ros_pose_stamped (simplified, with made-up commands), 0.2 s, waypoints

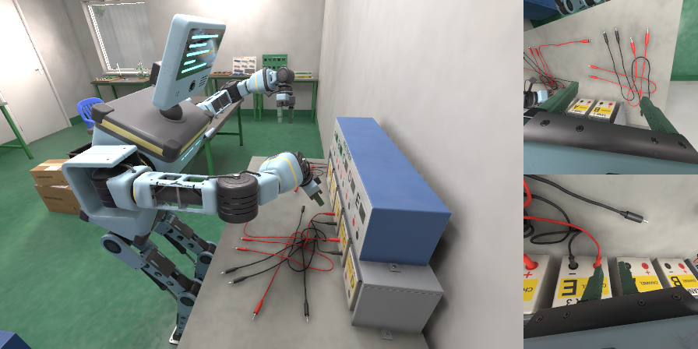R 626 40 887, 49 22 -84, -40 92 1, 28. L 475 423 1069, 4 -34 -94, 38 88 -30, 110. Base. Camera 529 -728 1444, -13 85 -51, 99 14 -3
right_pose: {position: {x: 0.6257, y: 0.0396, z: 0.8869}, orientation: {x: -0.195, y: 0.940, z: 0.061, w: 0.272}}
right_gripper: {position: 0.0277}
left_pose: {position: {x: 0.4754, y: 0.4230, z: 1.0693}, orientation: {x: 0.186, y: 0.967, z: -0.165, w: 0.054}}
left_gripper: {position: 0.1100}
base: {forward: 0.0000, left: 0.0000, turn_left: 0.000}

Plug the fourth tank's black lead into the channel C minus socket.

right_pose: {position: {x: 0.6084, y: 0.0533, z: 0.8860}, orientation: {x: -0.343, y: 0.899, z: 0.104, w: 0.253}}
left_pose: {position: {x: 0.4765, y: 0.4229, z: 1.0698}, orientation: {x: 0.185, y: 0.967, z: -0.165, w: 0.052}}
base: {forward: -0.0002, left: -0.0004, turn_left: 0.000}
